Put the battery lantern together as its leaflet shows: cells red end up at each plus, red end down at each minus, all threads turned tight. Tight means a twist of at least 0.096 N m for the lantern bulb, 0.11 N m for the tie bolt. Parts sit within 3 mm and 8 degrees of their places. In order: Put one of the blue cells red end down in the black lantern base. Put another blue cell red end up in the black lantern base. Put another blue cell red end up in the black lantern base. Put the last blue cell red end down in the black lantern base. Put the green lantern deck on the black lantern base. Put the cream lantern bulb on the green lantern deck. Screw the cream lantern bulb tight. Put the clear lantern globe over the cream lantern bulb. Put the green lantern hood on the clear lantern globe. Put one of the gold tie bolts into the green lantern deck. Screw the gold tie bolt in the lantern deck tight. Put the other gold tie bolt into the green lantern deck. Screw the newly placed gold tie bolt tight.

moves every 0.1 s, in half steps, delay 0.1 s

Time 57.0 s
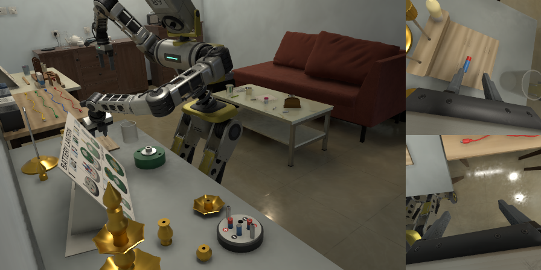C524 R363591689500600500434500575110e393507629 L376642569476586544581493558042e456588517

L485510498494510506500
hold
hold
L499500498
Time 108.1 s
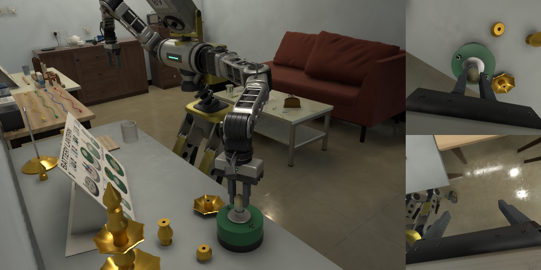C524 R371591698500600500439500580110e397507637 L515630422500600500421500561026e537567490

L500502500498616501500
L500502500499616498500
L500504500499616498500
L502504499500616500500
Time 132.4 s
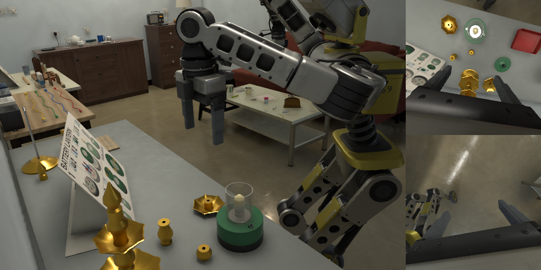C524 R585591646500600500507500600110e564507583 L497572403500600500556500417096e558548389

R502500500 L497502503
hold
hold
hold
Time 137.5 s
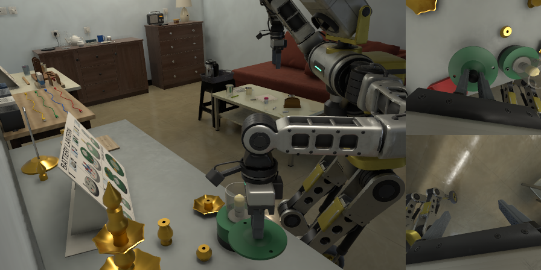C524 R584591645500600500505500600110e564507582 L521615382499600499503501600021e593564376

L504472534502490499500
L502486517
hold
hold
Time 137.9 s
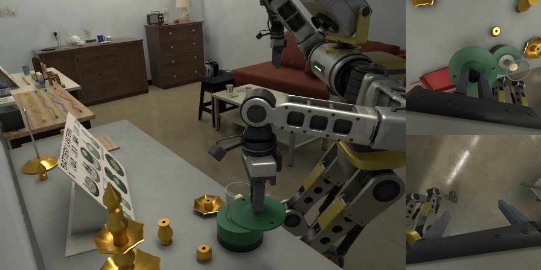C524 R584591645500600500505500600110e564507582 L522608390500600500495500600021e592563376

hold
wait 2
L494502525
L489504553
L484508583
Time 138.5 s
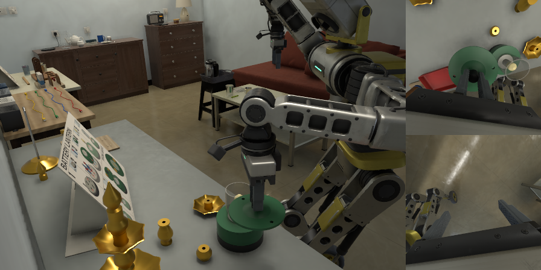C524 R584591645500600500505500600110e564507582 L521608392500600500495500600021e591563376

L481510602
L480510604e444488517
L484508591
L489508563
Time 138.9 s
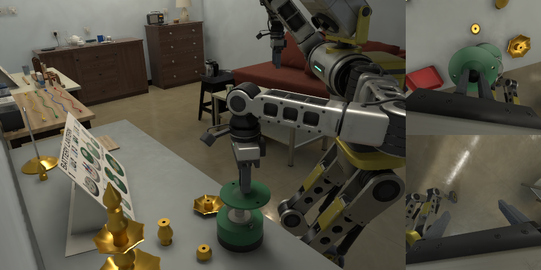C524 R584591645500600500505500600110e564507582 L517611413500600500495500600021e580562378

L493512537500498500500
L496508516
hold
hold
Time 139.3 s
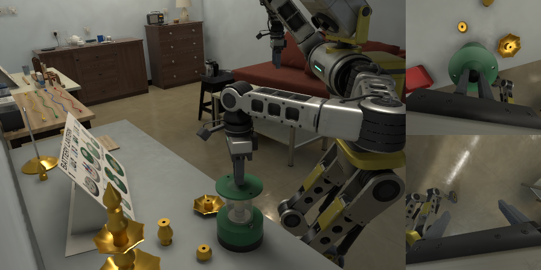C524 R584591645500600500505500600110e564507582 L515613422500600499494501600021e574561380

hold
L500502500
L502506500
L502510499502502500500
L500510498502502500521
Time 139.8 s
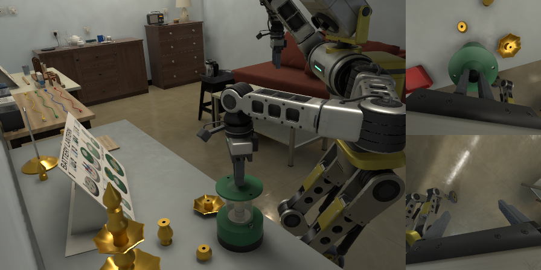C524 R584591645500600500505500600110e564507582 L515614422500600500494500600021e574561380

hold
hold
hold
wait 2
L500474500
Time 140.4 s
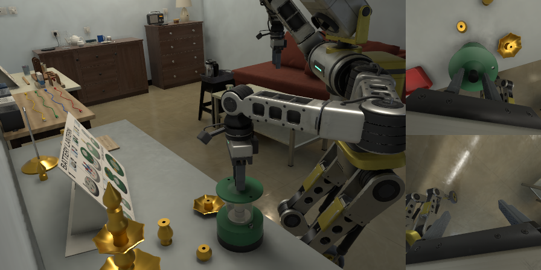C524 R584591645500600500505500600110e564507582 L515615422499600500495500600042e575562380

L499448506
L487440528500506500500
L474444547498512500500
L474460545498512500500
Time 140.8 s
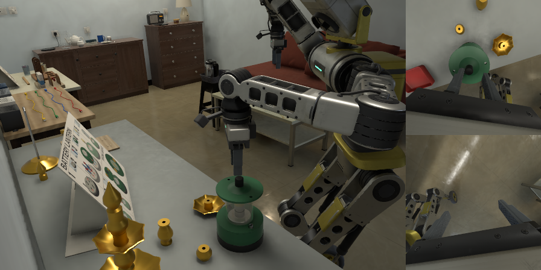C524 R584591645500600500505500600110e564507582 L513604426499600500498500600042e572560381

L484476533500508500500
L492490517500504498500
hold
hold
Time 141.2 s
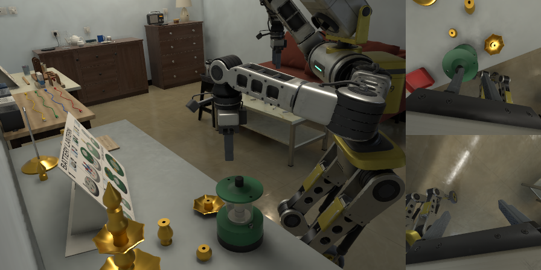C524 R584591645500600500505500600110e564507582 L510599432500600500504500600042e564557386

L500500500
B501500499
B504500494
B511500486
B519499475
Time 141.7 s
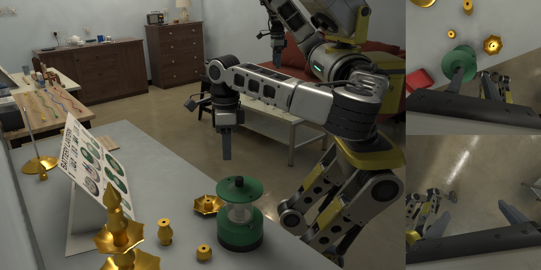C524 R585591646500600500507500600110e564507583 L508599433500600500505500600042e562557386

B527499465
R500502502 B534499455
R502500500 L498500502 B539498447
B545498440
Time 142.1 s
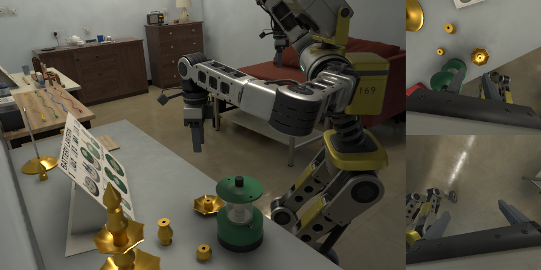C524 R590591650500600500521500598110e560507592 L484599451500600500519500598042e530557397

B549497434
B553496429
L500500502 B556496426
R502502502 B557496424
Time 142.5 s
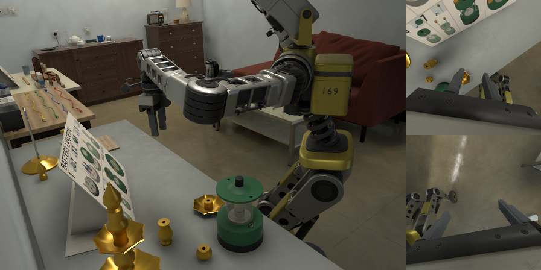C524 R598591656500600500539500592110e558507602 L456599480500600500537500593042e497557415

B557496423
L500500500500502502500 B557496423
B556496425
L500500500500500500500 B553496429
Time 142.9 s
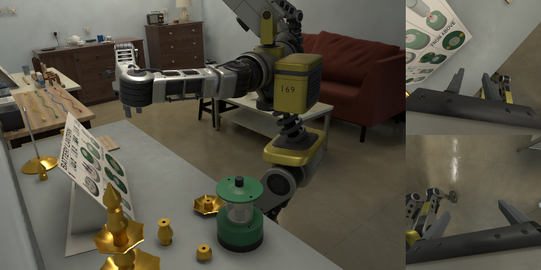C524 R609591660500600500559500580110e557507617 L429599524500600500559500581042e453557450

R500500500 B549497434
B545498440
B539498447
B533498455
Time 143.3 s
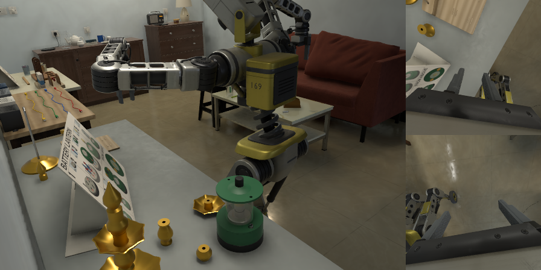C524 R618591662500600500574500567110e560507630 L416599564500600500573500568042e424557489

R500500500 L503498498 B526499464
B519500474
L499500496 B512500485
R500500500
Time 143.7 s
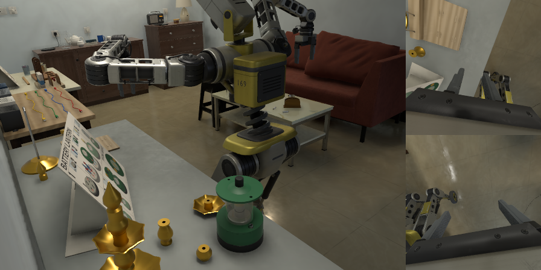C524 R623591662500600500581500559110e562507637 L412599584500600500580500560042e411557512

R500500500
hold
hold
hold
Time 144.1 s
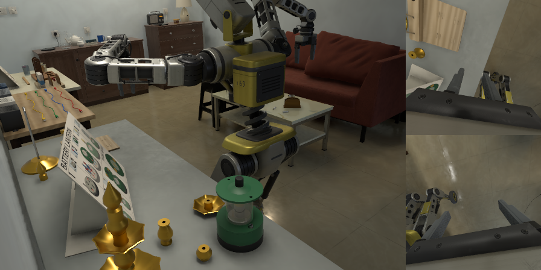C524 R624591662500600500581500559110e562507638 L412599585500600500580500560042e410557514

L482508489500496500509
L458518474500494500500
L433528460500490500500
L414536452500486500500
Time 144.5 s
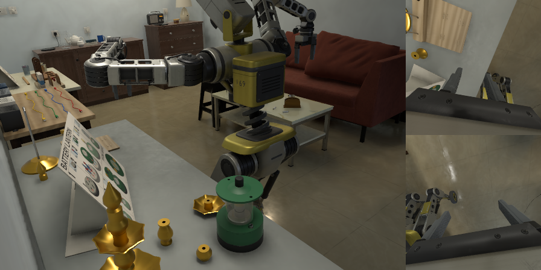C524 R624591663500600500581500559110e562507638 L406602581500600500578500563051e410558511

L405540446500486500500
L402540443500486500500
L402540443500484500500
L401542444500484500500
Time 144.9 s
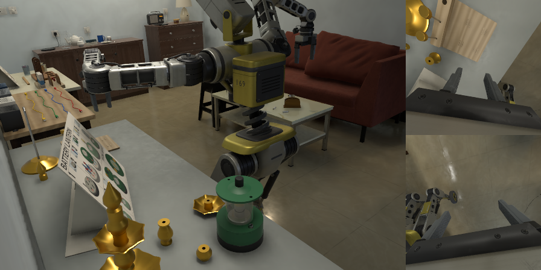C524 R624591663500600500581500559110e562507638 L382612567501600500569499572051e412562502

L401542444500484503500
L404540445500486503500
L414534452501488502500
Re500500500 L427530460501488502500e492500523
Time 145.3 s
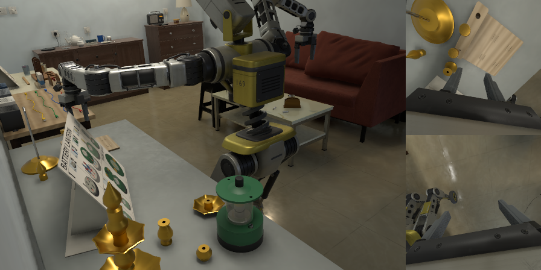C524 R624591663500600500581500559110e562507638 L363620556500600500561500579051e412564503

L447522472498490501500
L465512484
L484506492
L496500498501500502500
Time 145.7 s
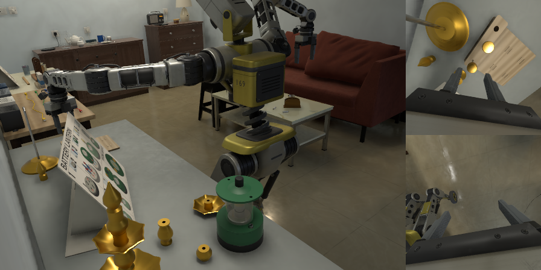C524 R624591663500600500581500559110e562507638 L353624550501600500557500582051e411564508

hold
hold
L500500503
hold
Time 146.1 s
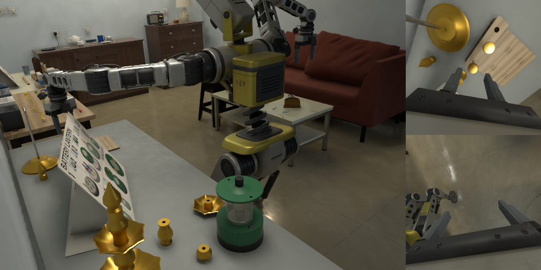C524 R624591663500600500581500559110e562507638 L353624550500600500557500582051e411564508

hold
hold
L496512501497498492492
L490524503496498485500
L492528503
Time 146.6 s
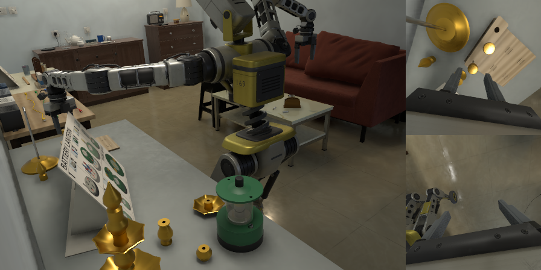C524 R624591663500600500581500559110e562507638 L352625550502600499556499583042e410565510

L497524500
L499512498
L500504500
hold
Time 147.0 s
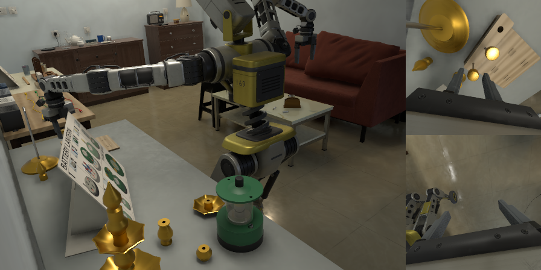C524 R624591663500600500581500559110e562507638 L351630551506600499556497583043e409567515

L500500500500500500460
L500500500500500500460
L500500500500500500471
hold
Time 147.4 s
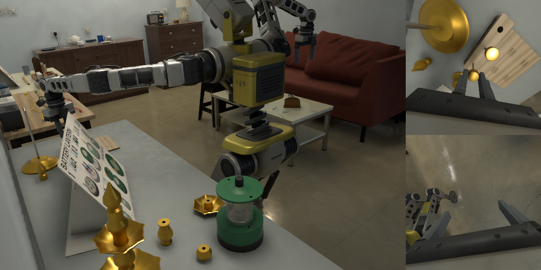C524 R624591663500600500581500559110e562507638 L351630551506600499556497583024e409567515

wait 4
L499476498
L498450501
L507426510
L523412520
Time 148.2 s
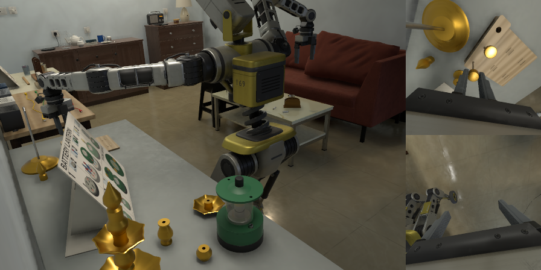C524 R623591663500600500581500559110e562507638 L351625551506600499556497583023e409565515

L550414533
L574426545499502498500
L584434549
L586434551
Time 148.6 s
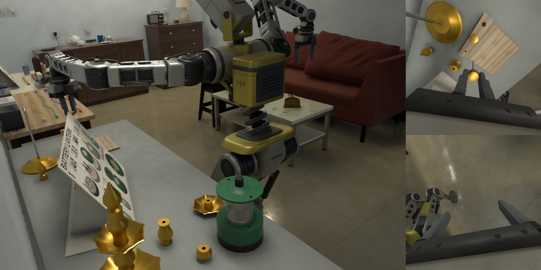C524 R624591663500600500581500559110e562507638 L363605559506600498557498582023e411559509

L587434552
L587434552e500478510
L587434552e499474518
L584436552e498476527
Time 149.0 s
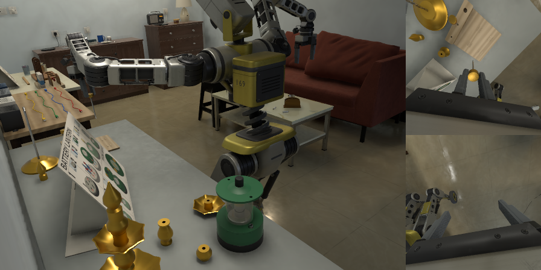C524 R623591663500600500581500559110e562507638 L380592569506600498557498582023e411556509

L575442546e499476528
L564452539e500472527
L546466528e503470520
L529478518
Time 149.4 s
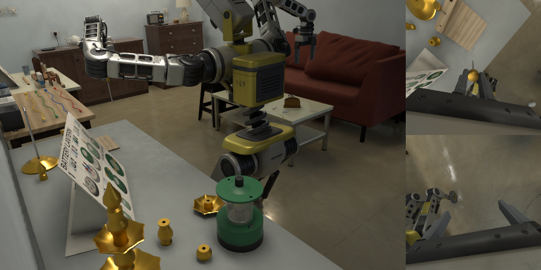C524 R624591663500600500581500559110e562507638 L396579579506600498557498582023e411550515

L514488509
hold
hold
hold
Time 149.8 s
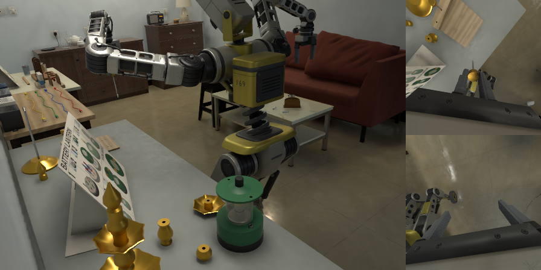C524 R624591663500600500581500559110e562507638 L400576581507600498557498582023e411548517

B498500502
B493500509
B486500519
B478499529
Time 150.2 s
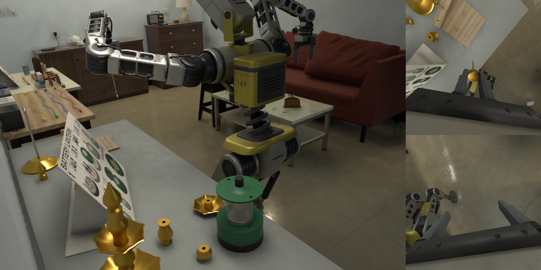C524 R622591663500600500580500561110e562507637 L401576577507600498555498583023e412548514

R499500498 L499500496 B471499538
R500500500 B464499546
B459498554
B454497561
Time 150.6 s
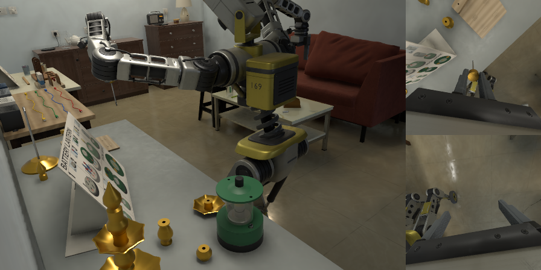C524 R616591662500600500571500570110e559507630 L407576549507600499544498590023e425548491

R500500500 L502498499 B450497567
B446497571
B443496575
B442496577
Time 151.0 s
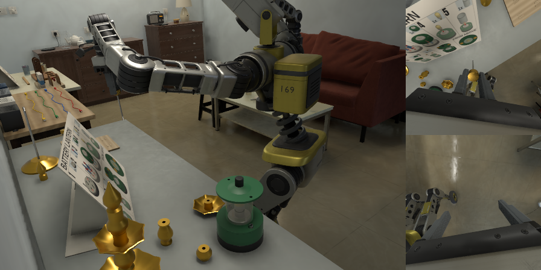C524 R605591660500600500555500584110e557507617 L425576505507600501524497597023e453548453

B441495578
L500500500 B441495578
B442496577
B444497574
